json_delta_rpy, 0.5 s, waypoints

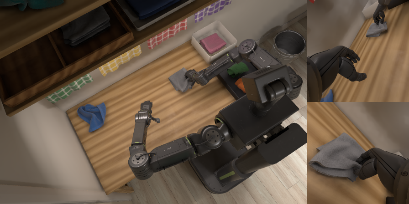R 514 -6 822, 3 0 -100, 100 2 3, 6, tips 14 35 101, 18 53 105, 4 53 104, -10 51 102, -23 52 92. L 430 332 932, 6 -4 -100, -82 57 -7, 42, tips 12 -12 104, 18 -67 105, 3 -67 105, -10 -67 102, -23 -69 92. Base. Camera -59 452 2288, 36 -11 -93, -52 -85 -10

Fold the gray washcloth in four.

{"right": {"position": {"x": 6.5, "y": -0.5, "z": -1.4}, "rotation": {"roll": -0.2, "pitch": -0.4, "yaw": 0.3}, "grip": 0.00, "thumb": {"thumb_x": 1.7, "thumb_y": 21.4, "thumb_z": -10.8}, "index": {"index_x": -1.0, "index_y": -18.6, "index_z": -6.6}, "middle": {"middle_x": 0.2, "middle_y": -9.5, "middle_z": -2.8}, "ring": {"ring_x": 0.0, "ring_y": -2.8, "ring_z": 0.0}, "little": {"little_x": 0.0, "little_y": -3.0, "little_z": 0.0}}, "left": {"position": {"x": 0.4, "y": 0.0, "z": -0.2}, "thumb": {"thumb_x": 0.1, "thumb_y": 0.3, "thumb_z": 0.0}, "index": {"index_x": 0.0, "index_y": -1.0, "index_z": -0.3}, "middle": {"middle_x": 0.0, "middle_y": -0.1, "middle_z": 0.0}, "ring": {"ring_x": 0.0, "ring_y": -0.5, "ring_z": 0.0}, "little": {"little_x": -0.2, "little_y": 0.0, "little_z": -0.2}}, "base": {"forward": 0.1, "left": 0.1, "turn_left": 0.0}}
